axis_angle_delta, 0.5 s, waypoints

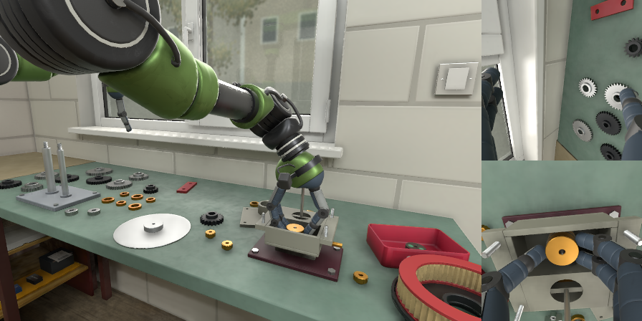R 368 -339 77, 0 0 -100, 1 100 0, 31, tips 0 -25 145, 12 23 147, -12 22 147. L 563 260 288, 69 1 -72, -72 1 -69, 126, tips 0 75 145, 12 -74 147, -12 -74 147. Base. Camera -121 -441 315, 89 41 -21, 42 -91 2

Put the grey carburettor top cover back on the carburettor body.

right position: 0.0 0.0 1.3; gripper: 3.9; thumb: 0.0 -0.3 0.0; index: 0.0 0.5 0.0; middle: 0.0 0.5 0.0
base: 0.0 0.0 0.0
